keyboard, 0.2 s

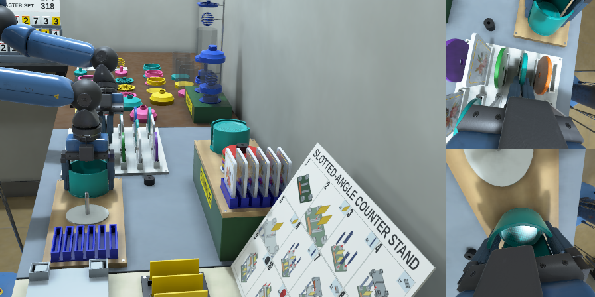R -295 610 1277, 0 100 0, -99 0 -14, 93. L -290 568 1478, 9 87 -49, -98 0 -19, 8. Base. Camera 630, 2 37 93, 100 -5 0

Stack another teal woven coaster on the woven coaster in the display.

R> r2 L> r2 x8
